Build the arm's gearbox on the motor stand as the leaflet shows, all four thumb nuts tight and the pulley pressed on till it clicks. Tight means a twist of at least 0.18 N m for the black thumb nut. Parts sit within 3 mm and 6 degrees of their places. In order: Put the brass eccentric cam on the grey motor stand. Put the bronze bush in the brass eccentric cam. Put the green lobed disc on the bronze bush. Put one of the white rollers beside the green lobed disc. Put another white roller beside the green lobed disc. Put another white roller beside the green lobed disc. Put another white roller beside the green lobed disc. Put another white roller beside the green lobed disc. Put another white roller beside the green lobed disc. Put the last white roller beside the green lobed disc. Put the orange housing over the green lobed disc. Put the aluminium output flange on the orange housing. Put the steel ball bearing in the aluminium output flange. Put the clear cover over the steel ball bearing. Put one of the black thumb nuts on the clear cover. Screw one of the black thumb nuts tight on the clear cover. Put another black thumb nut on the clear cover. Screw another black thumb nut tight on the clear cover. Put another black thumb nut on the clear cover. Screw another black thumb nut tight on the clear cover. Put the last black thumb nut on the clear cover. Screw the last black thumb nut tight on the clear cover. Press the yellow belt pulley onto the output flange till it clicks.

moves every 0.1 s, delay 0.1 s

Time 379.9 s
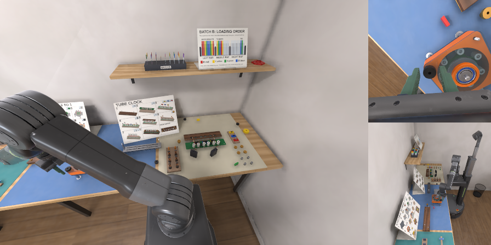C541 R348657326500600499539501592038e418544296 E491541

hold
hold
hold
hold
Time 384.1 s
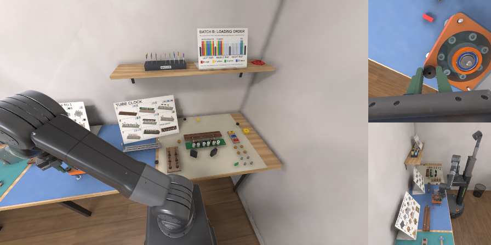C541 R348657326499600498576501565025e418544296 E491541

R501499500500506500500
R501499500500505500500
R501499500500504500500
R501499500500504500500
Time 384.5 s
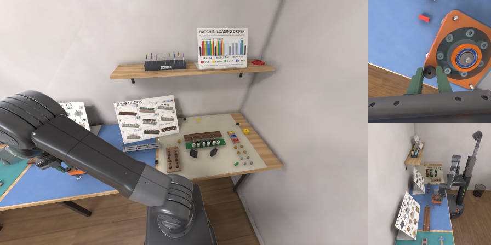C541 R348657326500600498580501560025e418544296 E491541

R501499500500505500500
R501499500500505500500
R501499500500500500500
hold
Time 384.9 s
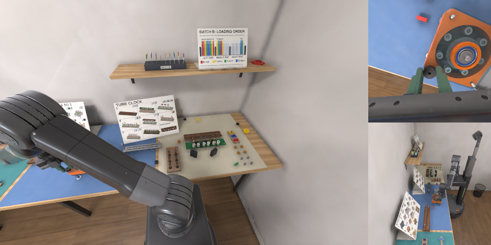C541 R348657326500600498582501557025e418544296 E491541

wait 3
R501499500500499500515
R501499500500499500514
hold
hold
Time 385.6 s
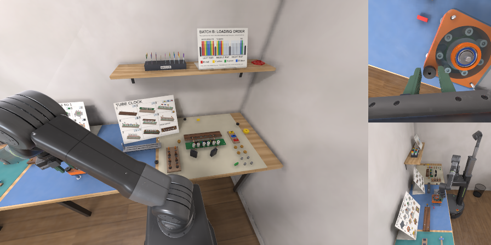C541 R348657326500600498581501558038e418544296 E491541

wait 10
R501499500500500500461
hold
hold
hold
hold
hold
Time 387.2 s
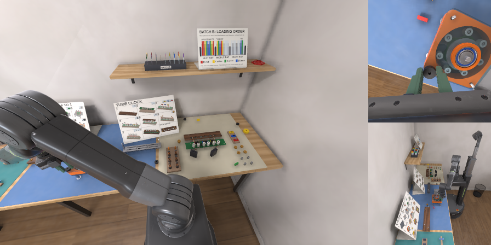C541 R348657326500600499581501558025e418544296 E491541

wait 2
R501500500500501501500
R501500500500502501500
R501500500500502500500
R501500500500502500500
R501500500500502500500
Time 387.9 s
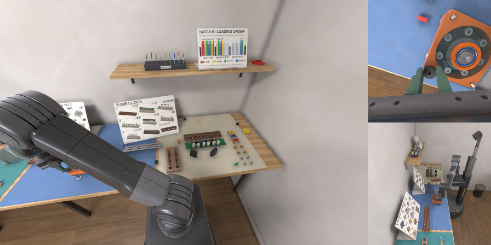C541 R348657326500600499582501557025e418544296 E491541

R501499500500500500500
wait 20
R501499500500500500516
hold
hold
hold
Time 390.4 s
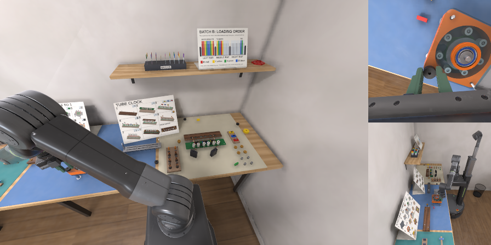C541 R348657326500600499582501557025e418544296 E491541

hold
hold
hold
hold
R501492500
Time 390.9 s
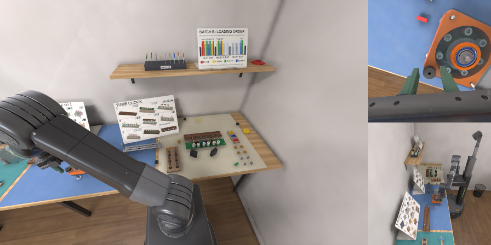C541 R348657326500600499582501557041e418544296 E491541

R501485500
R504477500501500501500
R509474501
R524478506502500501500
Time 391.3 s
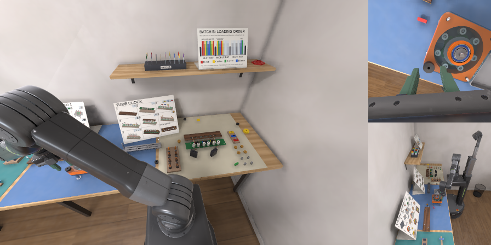C541 R350652335499600499582501557041e423543303 E491541

R539487512
R545492514502499501500
R546496514502499501500
R545499515502500501500
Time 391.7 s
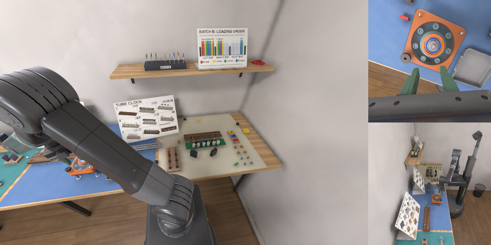C541 R365644331497600502581501558041e432532296 E491541

R545500516502500501500
R545500515502499501500
R545499514502499501500
R546499514502500501500
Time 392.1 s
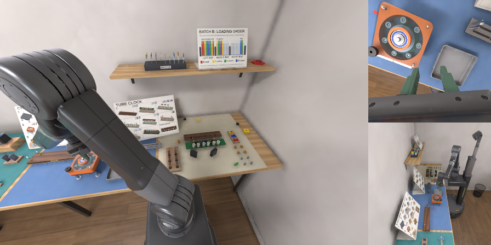C541 R385645338495600505581501559041e444524297 E491541

R546498515502500501500
R545498515502500501500
R545499514502500501500
R545499513502499501500
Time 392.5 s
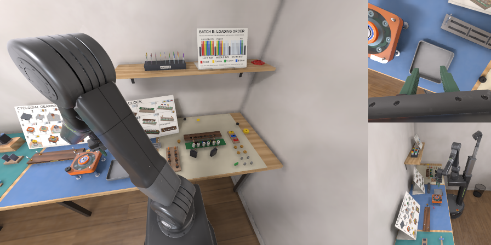C541 R407644345493599508581501559041e458518299 E491541

R546499513502499501500
R547500514502500501500
R547501514503500501500
R546501515503500501500
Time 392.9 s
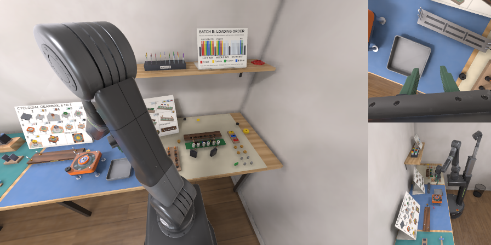C541 R427644352490599511580501560041e469515299 E491541

R545500515502500501500
R544500515502500501500
R544500515502499501500
R544500516502499501500
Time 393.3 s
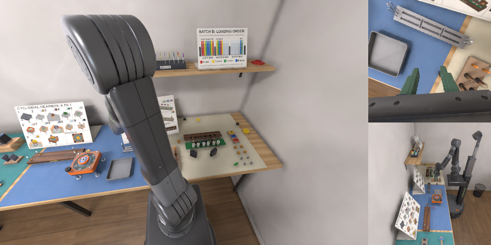C541 R446644358488598513580502560041e477513299 E491541

R546500517502500501500
R546500516502500501500
R545499515503500501500
R545499515
